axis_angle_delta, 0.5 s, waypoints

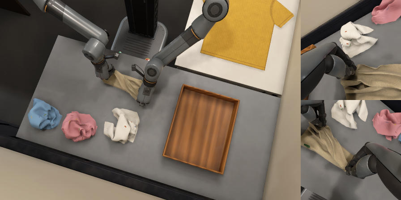R 486 50 100, -50 11 -86, 86 3 -50, 0, tips 15 41 124, 24 48 124, 6 52 126, -13 48 121. L 574 224 38, 4 -17 -99, -99 -11 -2, 0, tips 15 -42 124, 24 -49 124, 6 -52 125, -13 -48 121. Base. Camera 787 349 1165, -19 -6 -98, -30 95 0

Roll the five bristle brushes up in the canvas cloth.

right position: 0.0 0.0 0.0; rotation: -0.21 0.98 0.01 0.9; gripper: 0.1; thumb: 0.5 3.0 -1.4; index: -0.1 -1.6 -0.8; middle: 0.0 -0.9 -0.5; ring: 0.0 0.0 0.0
left position: -0.7 0.6 1.2; rotation: 0.31 0.46 -0.83 1.0; thumb: 0.6 -2.9 -1.4; index: -0.1 1.7 -0.8; middle: 0.0 0.9 -0.4; ring: 0.0 0.0 0.0
base: 0.0 0.0 0.0
